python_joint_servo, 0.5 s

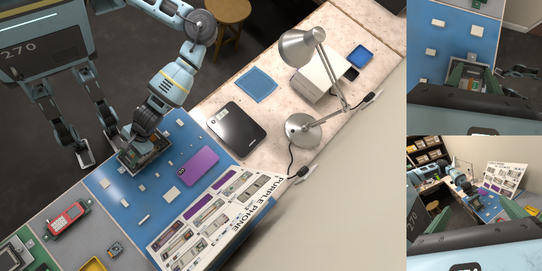R joints 37 52 15 128 -64 75 -23, 376 -241 396, 29 92 -27, 95 -31 -2, 110. L joints 105 38 -121 105 -95 28 -10, 458 90 38, 14 -52 -85, -97 -24 -1, 48. Torso joints 478. Base. Camera 810 57 1027, -28 29 -91, 50 86 12
right.servo_j([0.650, 0.902, 0.262, 2.226, -1.117, 1.301, -0.401])
right.gripper.move(0.110)
left.servo_j([1.835, 0.656, -2.111, 1.830, -1.651, 0.483, -0.174])
left.gripper.move(0.048)
torso.move(0.478)
base.move(0.000, 0.000, 0.000)

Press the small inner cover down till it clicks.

left.servo_j([1.839, 0.658, -2.108, 1.834, -1.649, 0.487, -0.174])
left.gripper.move(0.052)
